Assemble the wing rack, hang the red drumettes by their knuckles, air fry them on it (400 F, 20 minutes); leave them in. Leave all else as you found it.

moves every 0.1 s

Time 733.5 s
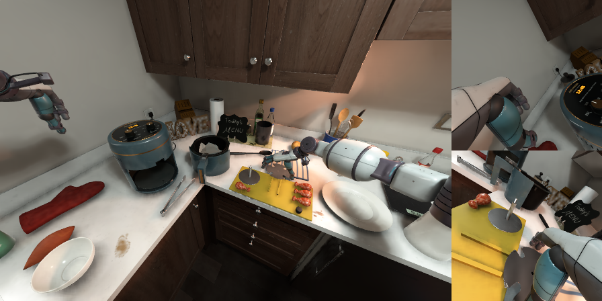C536 R575659408499600501417498556119t522472644i530643645m506644646e639574295 L363556365487597521550524417049t522477653i530407654m506407654e332508227 E500536

hold
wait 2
R500502500t500501501m500499501
R500501500t500504503i500496503m500495503
R500500500t500505503i500495503
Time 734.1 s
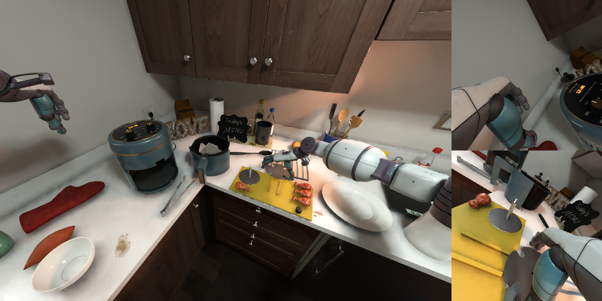C536 R575659408498600501417498556119t522472644i530643646m506644647e639575295 L363556365487597521550524417049t522477653i530407654m506407654e332508227 E500536

R500500500t500505503i500495504m500494504
R500500500i500495503m500493503
R500500500i500495503m500493504
R500500499t500503501
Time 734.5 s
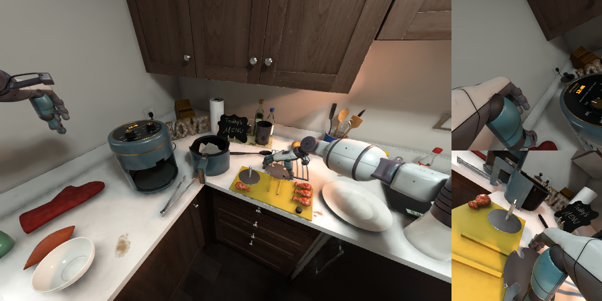C536 R575658408498600501417498556119t522476646i530636650m506640650e639574295 L363556365487597521550524417049t522477653i530407654m506407654e332508227 E500536

R501500499t500505502m500495502
Ri500498500m500497500
Rt500506502i500496501m500496500
R500501500t500509503i500494502m500495501
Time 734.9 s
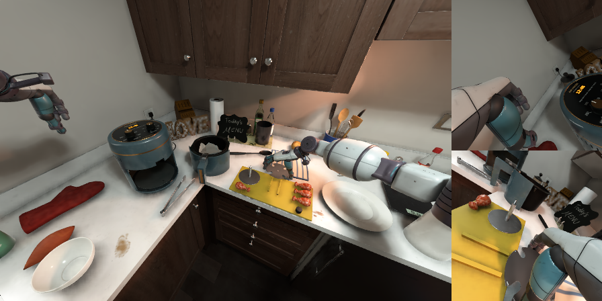C536 R575658408498600501417498556119t521481648i530632651m506637651e639574295 L363556365487597521550524417049t522477653i530407654m506407654e332508227 E500536

Rt500510503i500494502
hold
Rm500496501
Rt500509502i500494502m500495501
hold
R500500500
R499499500
R499498500
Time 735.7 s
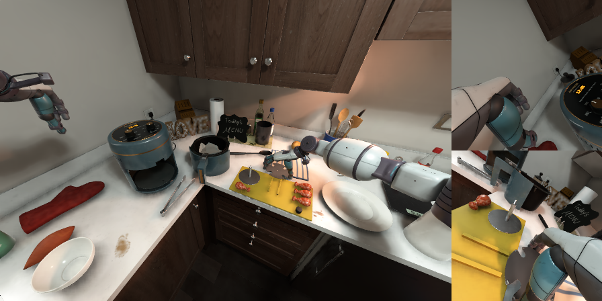C536 R575658408499600501417499556119t522484650i530633651m505637651e639574295 L363556365487597521550524417049t522477653i530407654m506407654e332508227 E500536

R500496500
R501495500
R500495500
R500495500
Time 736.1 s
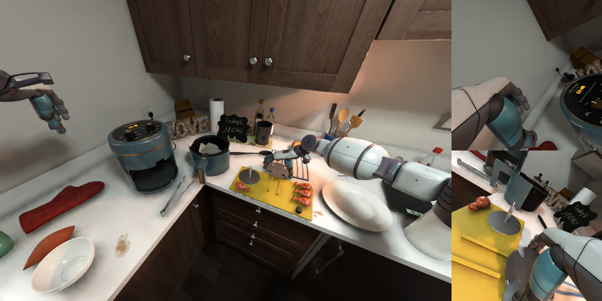C536 R575656408499600501417498556119t522484650i530634651m505637651e639573294 L363556365487597521550524417049t522477653i530407654m506407654e332508227 E500536

R500495500
R500495500
R500497500
hold
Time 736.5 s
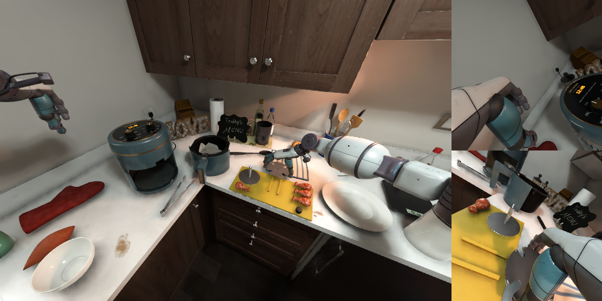C536 R575654408499600501417498556119t522484650i530634651m505637651e639573294 L363556365487597521550524417049t522477653i530407654m506407654e332508227 E500536

hold
Rt499506501
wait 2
R497499494502500499500
R494497488503500499500
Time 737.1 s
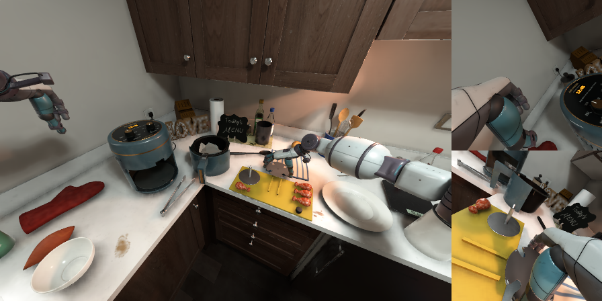C536 R574654407499600502417498556119t522484650i530634651m505637651e640572293 L363556365487597521550524417049t522477653i530407654m506407654e332508226 E500536

R493496483503500498500
R492495482503500499500
R490498477503500499500e513491486
R487500472
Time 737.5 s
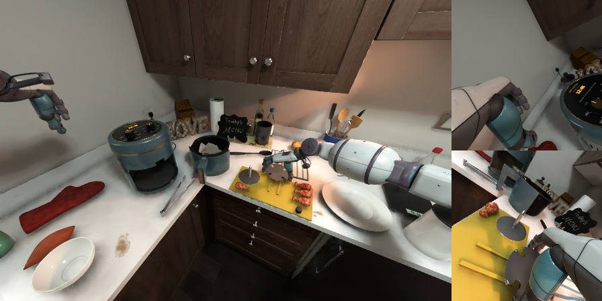C536 R571653399501600507417497556119t523484650i530634651m505637651e645570288 L363556365487597521550524417049t522477653i530407654m506407654e332508227 E500536

R486500468501500499500
R485501467
R486501467501500500500
R486501467501500500500
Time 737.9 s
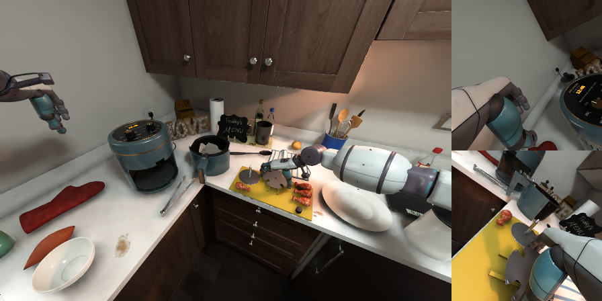C536 R565653386502600508417497556119t523484650i530634651m505637651e650568282 L363556365488597521550524417049t522477653i530407654m506407654e332508227 E500536

R486501466501499499500
R485500467501499499500e509494487
R487500472e508495490
R490500479501500500500e506497492
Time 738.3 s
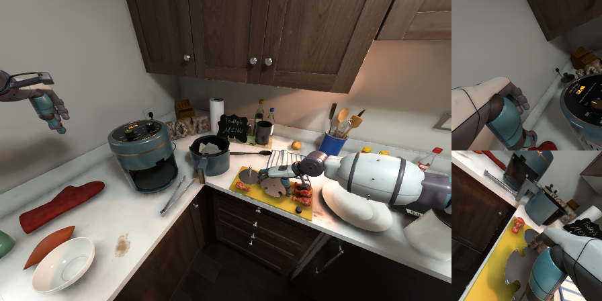C536 R559653374503599510417497556119t523484650i530634651m505637651e654566276 L363556365487597521550524417049t522477653i530407654m506407654e332508227 E500536

R494501487
hold
hold
hold
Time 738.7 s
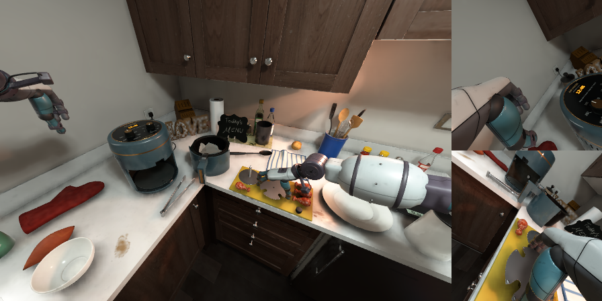C536 R558653372503599510417497556119t523484650i530634651m505637651e655566275 L363556365487597521550524417049t522477653i530407654m506407654e332508226 E500536

hold
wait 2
R499490500
R499481501
R498474502499500500500
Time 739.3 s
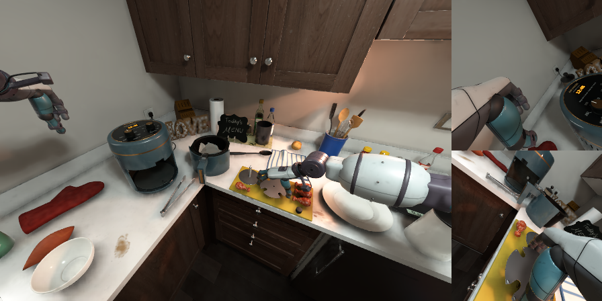C536 R558649372503599510417497556119t523484650i530634651m505637651e655565274 L363556365487597521550524417049t522477653i530407654m506407654e332508226 E500536

R498474502
R497474502
R498474502
R497474502499500500500
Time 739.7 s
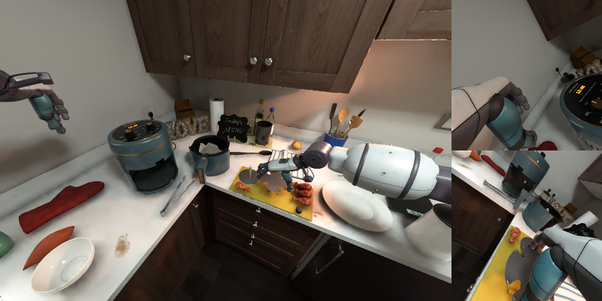C536 R557639373503599510417497556119t523484650i530634651m505637651e655562275 L363556365487597521550524417049t522477653i530407654m506407654e332508226 E500536

R496475502e499489504
R491478507
R486482512
R479491516
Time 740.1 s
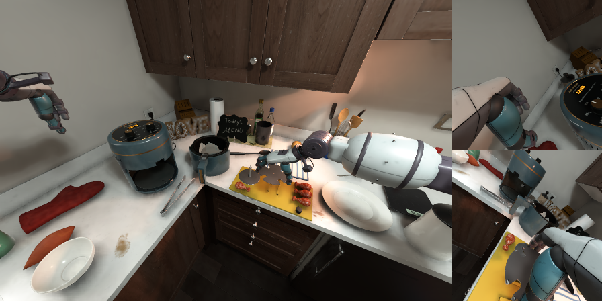C536 R554630375503600509417498556119t523484650i530634651m505637651e654559278 L363556365487597521550524417049t522477653i530407654m506407654e332508227 E500536

R475497519
R474500521
R474500521
R475500521
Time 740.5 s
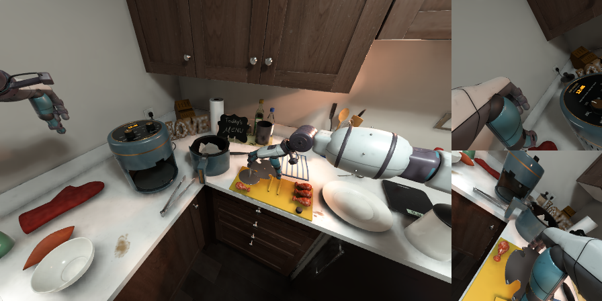C536 R544629383503600508417498556119t523484650i530634651m505637651e647560288 L363556365487597521550524417049t522477653i530407654m506407654e332508226 E500536

R474500520e479500525
R474500520
R475500520
R478501517
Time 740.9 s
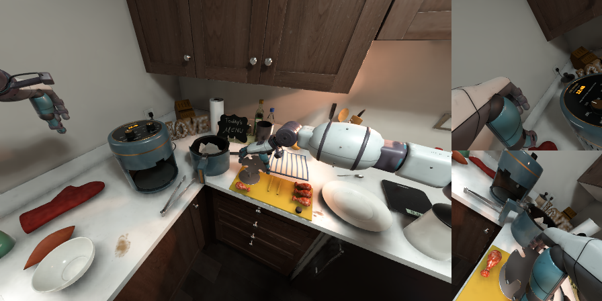C536 R534630392503600508417498556119t523484650i530634651m505637651e638561299 L363556365487597521550524417049t522477653i530407654m506407654e332508227 E500536

R482500514
R490499508
hold
hold
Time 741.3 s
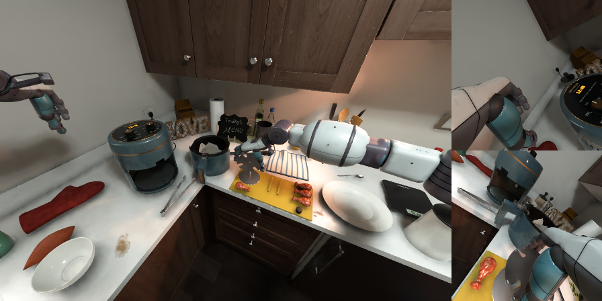C536 R529630395503600508417498556119t523484650i530634651m505637651e634562303 L363557365487597521550524417049t522477653i530407654m506407654e332508227 E500536

R501499500
hold
hold
hold
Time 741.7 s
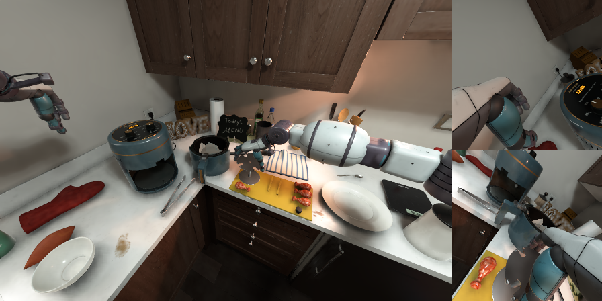C536 R529630396503600508417498556119t523484650i530634651m505637651e634562303 L363556365487597521550524417049t522477653i530407654m506407654e332508227 E500536

R500502500500500501500
R501504500
R502507500500500501500
R502509501
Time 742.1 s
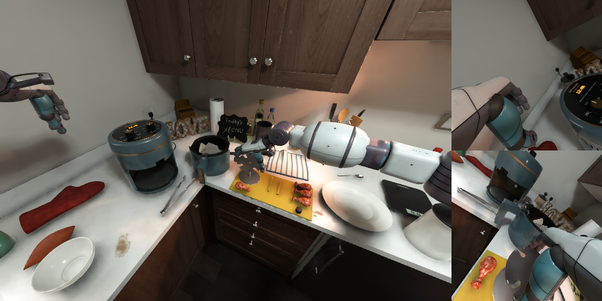C536 R529632396502600508417497556119t523484650i530634651m505637651e634563302 L363556365487597521550524417049t522477653i530407654m506407654e332508227 E500536

R502509501
R502507500
R502504500
R501504500
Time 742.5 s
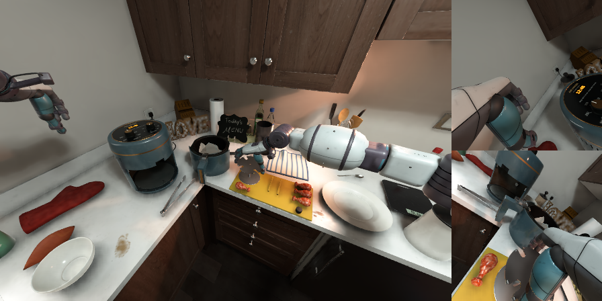C536 R530635396502600508417497556119t523484650i530634651m505637651e634564302 L363556365487597521550524417049t522477653i530407654m506407654e332508227 E500536

R501503500
R501503500
R501502500
R500502500
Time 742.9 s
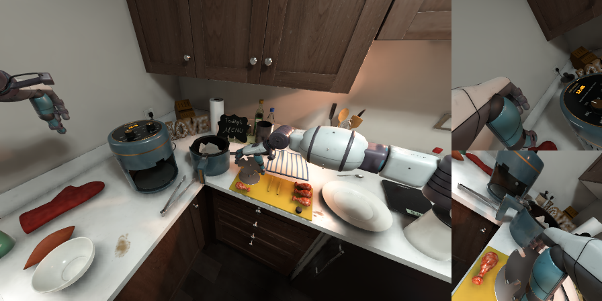C536 R530636396502600508417497556119t523484650i530634651m505637651e634565302 L363556365487597521550524417049t522477653i530407654m506407654e332508227 E500536

R500502500
R500502500e500497501
R500502500
R500501501
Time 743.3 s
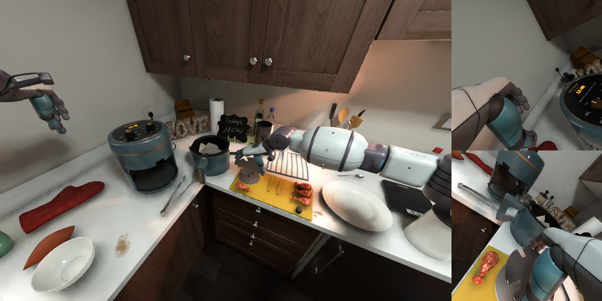C536 R530637396502600508417497556119t523484650i530634651m505637651e634564302 L363556365487597521550524417049t522477653i530407654m506407654e332508227 E500536

R500502500
R500502500
hold
hold
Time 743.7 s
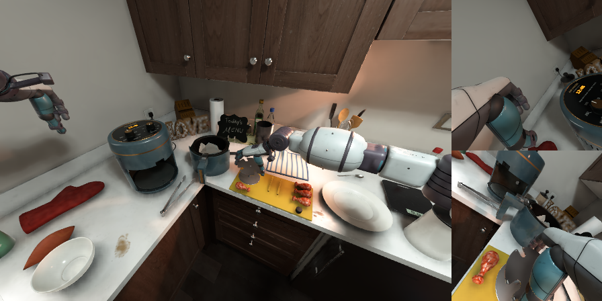C536 R530638396502600508417497556119t523484650i530634651m505637651e634565302 L363556365487597521550524417049t522477653i530407654m506407654e332508227 E500536

hold
R501502500
R501503500
R500504500
R500503500
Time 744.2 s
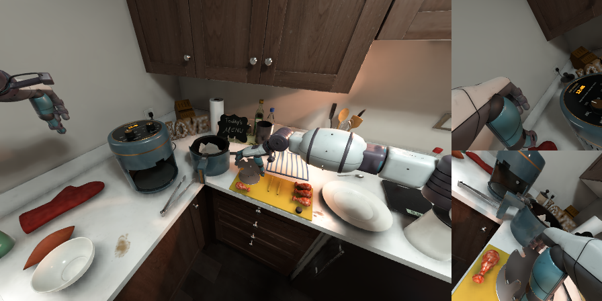C536 R531639396502600508417497556119t523484650i530634651m505637651e634565302 L363556365487597521550524417049t522477653i530407654m506407654e332508227 E500536

R500503499
R500503499
R500503500
R500502500
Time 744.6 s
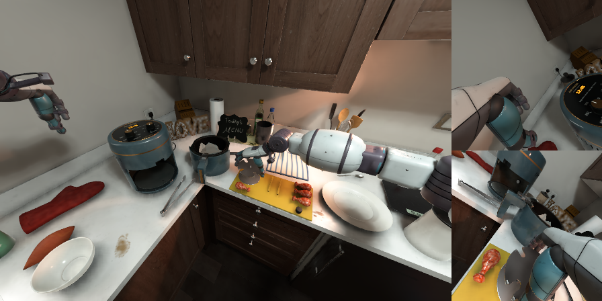C536 R531640396502600508417497556119t523484650i530634651m505637651e634566302 L363556365487597521550524417049t522477653i530407654m506407654e332508227 E500536

R500501500t498506501m501494501
hold
hold
R500501500t498504501i500495502m500495501
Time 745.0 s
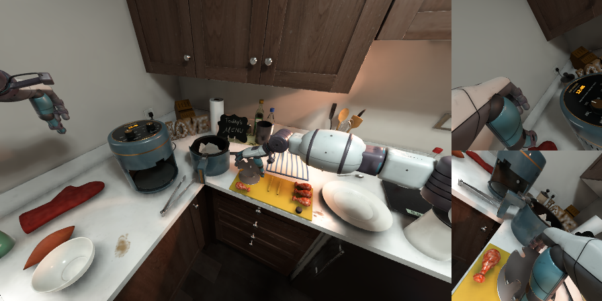C536 R531640396502600508417497556119t522484650i530634651m506638651e634566302 L363556365487597521550524417049t522477653i530407654m506407654e332508227 E500536

R500502500t500501501i500498501m500498501
Rt501500500i500500499m500501500
R500501501t501500499i500501499m500501499
R500499501m500501499
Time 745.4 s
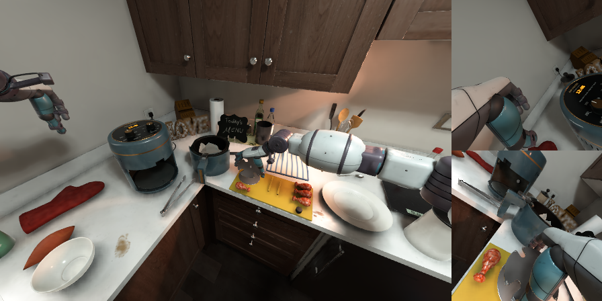C536 R531641396502600508417497556119t523482649i530635650m506639650e634566302 L363556365487597521550524417049t522477653i530407654m506407654e332508227 E500536

R500496500t500499499i500501499m500501498
R500490499t499497498i500503498m500503497
R500483499t504491496i500508495m500506496
R500477500t502490495i500509495m500507496
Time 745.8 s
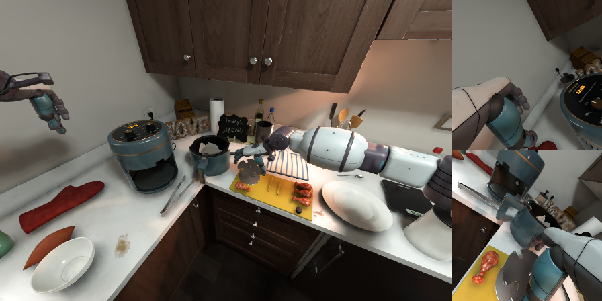C536 R531636396502600509417497556119t525476646i530641647m506643647e635565302 L363556365487597521550524417049t522477653i530407654m506407654e332508227 E500536

R500477500m500504497
R500479500t496497498
R500484500t496499499e501490501
R499491500i499500499
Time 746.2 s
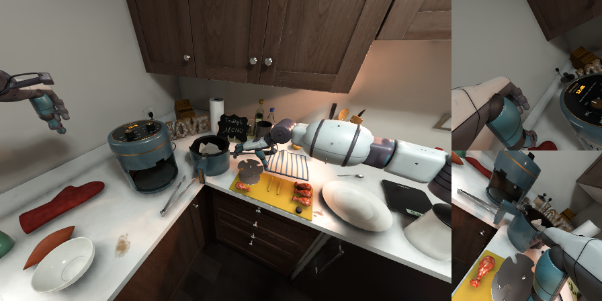C536 R531628396502600509417497556119t522471643i530645644m506646645e635561302 L363556365487597521550524417049t522477653i530407654m506407654e332508227 E500536

R499496500
hold
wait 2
Ri501500501
Rt500503503i502496504m501497502
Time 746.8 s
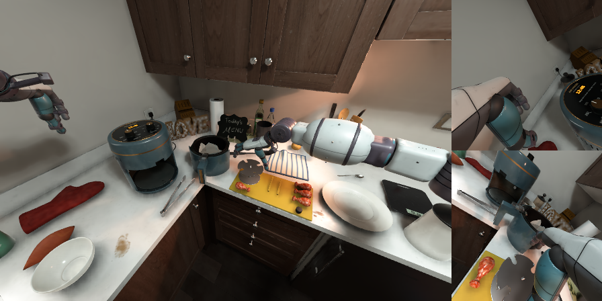C536 R531628396502600508417497556119t521471643i530645644m506646645e635560302 L363556365487597521550524417049t522477653i530407654m506407654e332508227 E500536

Rt502508506i503488508m502493505
Rt502513508i503487508m502488508
Rt500513507i502487507m502488508
Rt499508504i501494503
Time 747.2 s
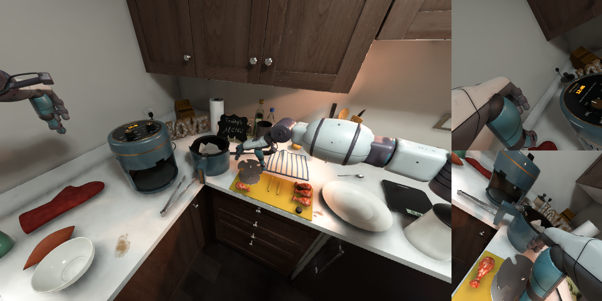C536 R531628396502600508417497556119t522484651i533630653m508633653e635560302 L363556365487597521550524417049t522477653i530407654m506407654e332508227 E500536

Ri500498501
hold
Rm500499500
R505500496t500504501i500494501m500496500
R513501488499500500500t500507501i500490501m500492500
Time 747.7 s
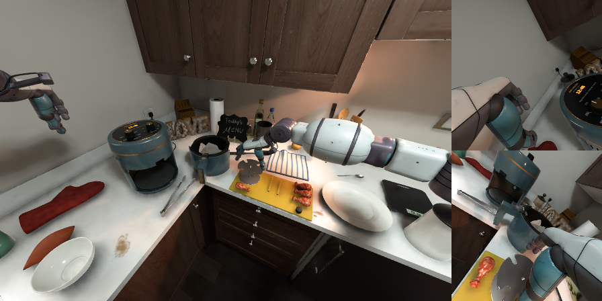C536 R531628395502600508417497556119t522487652i533628654m509630654e636560301 L363556365487597521550524417049t522477653i530407654m506407654e332508226 E500536

R523502479t500510501i500489500m500490500
R529502472499500501500t500510501i500490500m500489500
R532502469498500501500t500510500i500490500m500489500
R533502468t500511500i500490500m500489500
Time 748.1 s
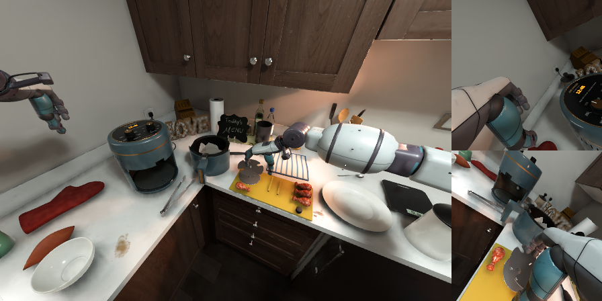C536 R541628385501600507417497556095t522500654i533614655m509616654e645560291 L363556365488597521550524417049t522477653i530407654m506407654e332508227 E500536

R532504469498499500500t500511500i500489500m500489500e525495467
R532505469498499500500t500511500i500489500m500489500e524494466
R531505470498499500500t500511500i500489500m500489500e522495466
R531504470t500510500i500490500m500489500e520496465
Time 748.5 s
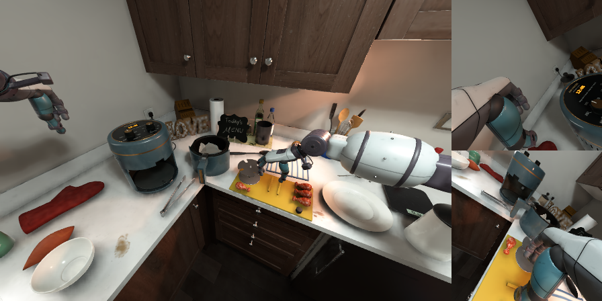C536 R554630372501600505417498555067t522513653i533600655m509602655e655558276 L363556365488597521550524417049t522477653i530407654m506407654e332508226 E500536

R530505471498499500500t500509500i500495500m500495500
R530506472t500502500i500497500m501495500
R528508472497500501500t500502500m501496500
R528508473m500499500
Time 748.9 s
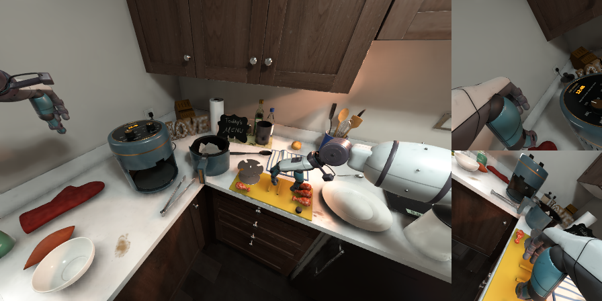C536 R566632361501600504416499555054t522520653i533594655m509594655e662558263 L363556365488597521550524417049t522477653i530407654m506407654e332508227 E500536

R528507473498499500500t500510499i500494499m500496499
R528507473t500502500i500499500m500499500
R528508473498499500500t500505499i500498499m500496499
R527508474t499497500i500503500m500501500
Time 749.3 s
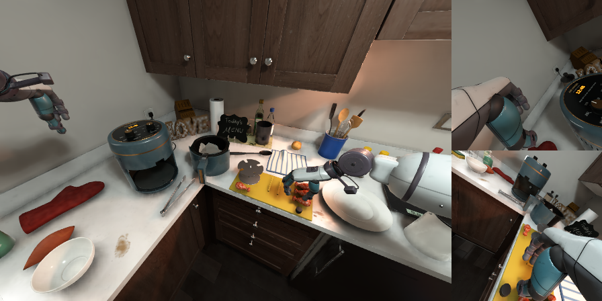C536 R577635350500600502416499554046t522525653i533591654m509592654e666556249 L363556365488597521550524417049t522477653i530407654m506407654e332508227 E500536

R524507477
R519506481499500500500
R513503488t500499500
R506502495
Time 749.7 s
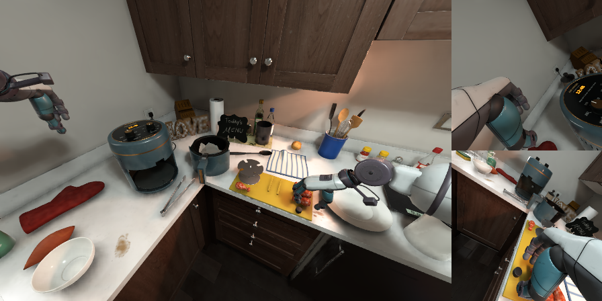C536 R585637342500600501416500554049t521523653i533593654m509593654e669554239 L363556365488597521550524417049t522477653i530407654m506407654e332508227 E500536

hold
R499501501499500500500
hold
R500500500
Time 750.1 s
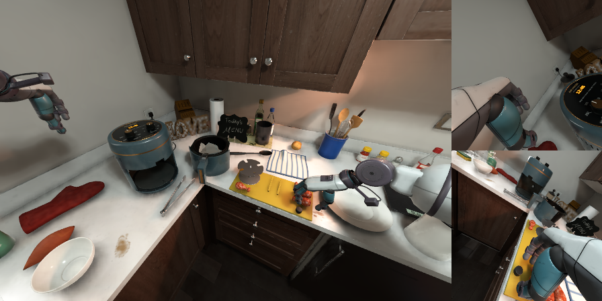C536 R585638342500600500416500554049t521523653i533593654m509593654e669554239 L363556365487597521550524417049t522477653i530407654m506407654e332508226 E500536

hold
R499501500
R495508502
R489516504
R487520506
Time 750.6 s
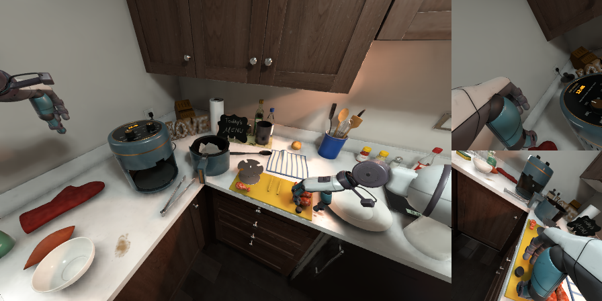C536 R583641342500600500416500554049t521523653i533593654m509593654e668555241 L363556365487597521550524417049t522477653i530407654m506407654e332508227 E500536

R489520506
R493519503
R497519501e498502508
R499517500
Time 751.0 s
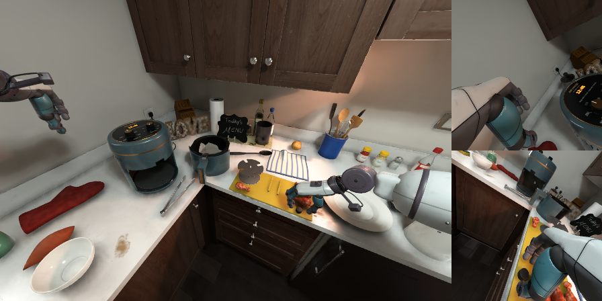C536 R580649344500600500416500554049t521523653i533593654m509593654e667558246 L363556365487597521550524417049t522477653i530407654m506407654e332508226 E500536

R500515500
R500509500
hold
R500500500
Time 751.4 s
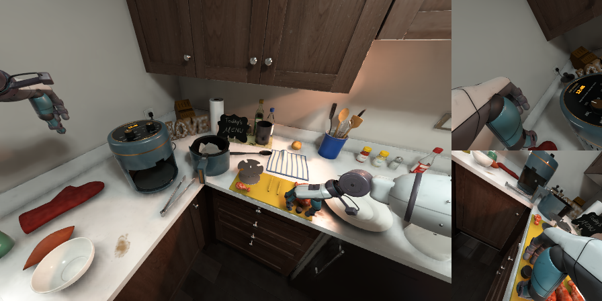C536 R580652344500600500416500554049t521523653i533593654m509593654e667558247 L363556365487597521550524417049t522477653i530407654m506407654e332508226 E500536

hold
hold
Rt500503500i500498500m500497500
Rt500505500i500496500m500496500
Rm500496500
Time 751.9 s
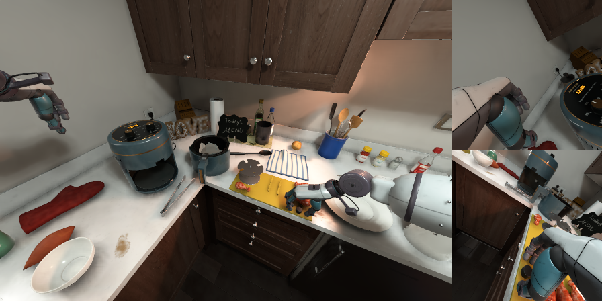C536 R580653344500600500416500554045t521525653i533591654m509590654e667558247 L363556365487597521550524417049t522477653i530407654m506407654e332508227 E500536

Rt500504500i500496500m500496500
Rt500503500i500497500m500496500
Rt500503500i500497500m500496500
Rt500503500i500497500m500496500
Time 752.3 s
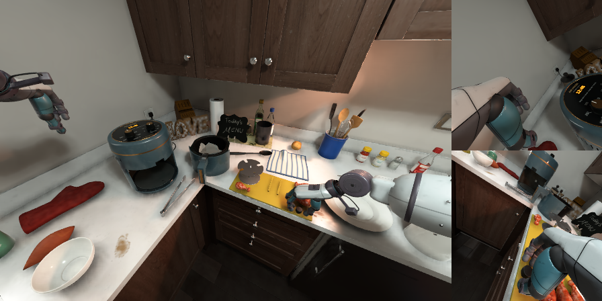C536 R580652344500600500416500554036t521530653i533587654m509586654e667558247 L363556365487597521550524417049t522477653i530407654m506407654e332508227 E500536

Rt500503500i500497500m500496500
Rt500504500i500497500m500496500
Rt500504500i500497500m500496500
Rt500504500i500497500m500496500
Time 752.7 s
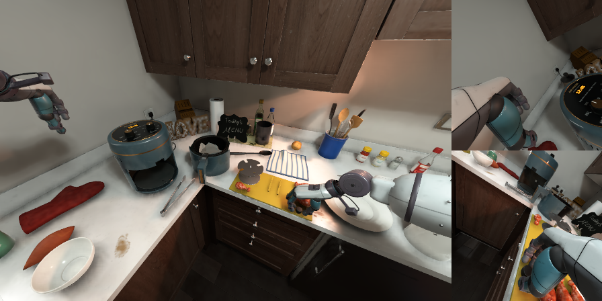C536 R580653344500600500416500554028t522534653i533583654m509581654e667558247 L363556365487597521550524417049t522477653i530407654m506407654e332508227 E500536

Rt500504500i500497500m500496500
Rt500504500i500497500m500496500
Rt500499500i500497500m500501500
Ri500497500
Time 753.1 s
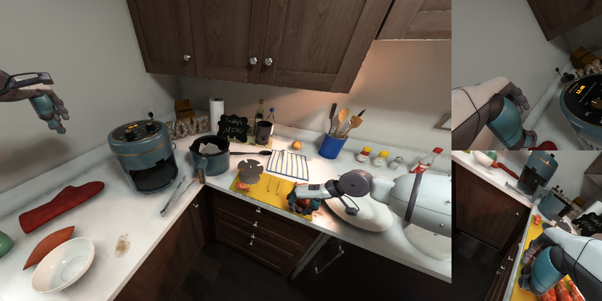C536 R580652344500600500416500554022t522536653i533579654m509578654e667558247 L363556365487597521550524417049t522477653i530407654m506407654e332508227 E500536

Ri500497501
Ri500497500
Ri500496500
Ri500495500
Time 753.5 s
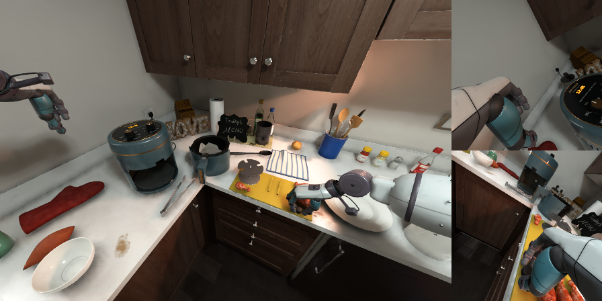C536 R580653344500600500416500554022t522535653i533576654m509579654e667558247 L363556365487597521550524417049t522477653i530407654m506407654e332508226 E500536

hold
hold
Rt500509498i500497498m500497499
Rt501515496i499495497m499494498
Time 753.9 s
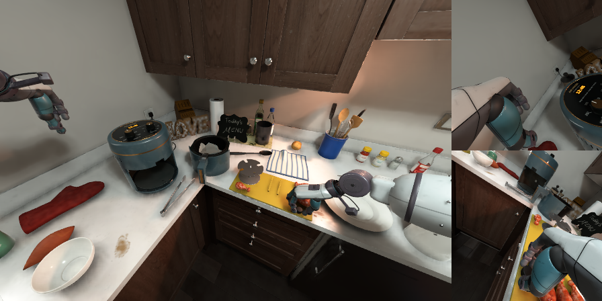C536 R580652344500600500416500554020t521535653i533573655m509579654e667558247 L363556365487597521550524417049t522477653i530407654m506407654e332508227 E500536

Ri499495498
Rt502513497i499493498m500494498
Rt502515496i499491497m500493497
Rt502518495i498490497m500491497
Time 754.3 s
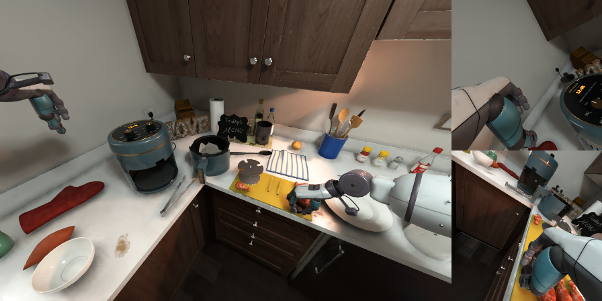C536 R580653344500600500416500554017t522538652i534573654m509578654e667558247 L363556365487597521550524417049t522477653i530407654m506407654e332508227 E500536

hold
hold
R500487500500492500500
R500473500500483500500
